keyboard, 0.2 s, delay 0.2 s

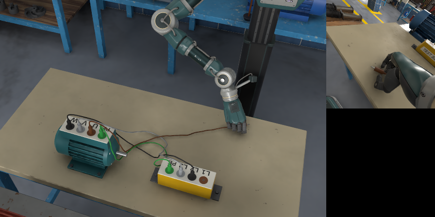R 318 1169 942, 22 97 3, 15 0 -99, 13, tips 18 27 105, 17 67 107, 6 43 74, -10 40 66, -21 39 59. Base. Camera 1163, 0 75 67, 100 0 0

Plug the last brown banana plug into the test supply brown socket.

> x8 thumb 0 1 0 index 1 -4 0
